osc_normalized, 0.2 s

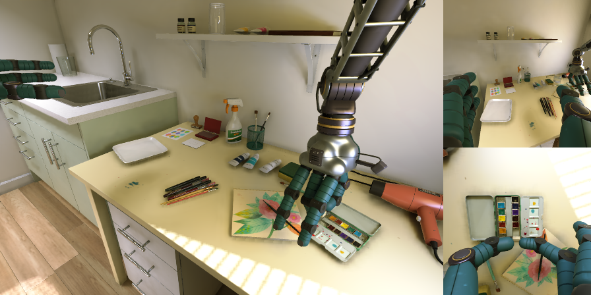R 776 -232 45, -11 -11 -99, -95 31 7, 10, tips 0 -22 208, 37 145 221, 0 17 210, -37 145 221. L 457 497 359, 95 -29 -10, -29 -96 -1, 202, tips 0 120 232, 37 -117 234, 0 -117 234, -37 -117 234. Camera 211 -279 492, 73 52 -45, 58 -81 1

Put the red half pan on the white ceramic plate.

[0.001, 0.009, 0.011, 0.000, 0.000, 0.000, 0.93, 0.000, 0.000, 0.000, 0.000, 0.000, 0.000, 0.000, 0.000, 0.000, 0.000, 0.000, 0.000, 0.000, 0.000, 0.000, 0.000, 0.000, 0.000, -1.00, 0.000, 0.000, 0.000, 0.000, 0.000, 0.000, 0.000, 0.000, 0.000, 0.000, 0.000, 0.000]
